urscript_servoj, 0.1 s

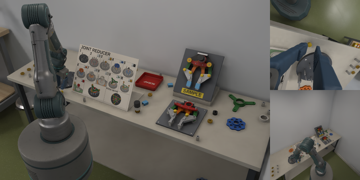R joints -45 15 134 28 25 8, 281 323 907, -4 24 -97, -20 95 25, 24. Torso joints 143. Base. Camera -472 -1033 1911, 59 56 -59, 66 -75 -5
servoj([-0.7888, 0.2656, 2.3433, 0.4970, 0.4340, 0.1416])
rq_move(187)
set_torso([0.143])
set_base([0.000, 0.000, 0.0000])

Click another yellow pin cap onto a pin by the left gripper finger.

servoj([-0.7865, 0.3263, 2.3570, 0.5867, 0.3712, 0.0423])
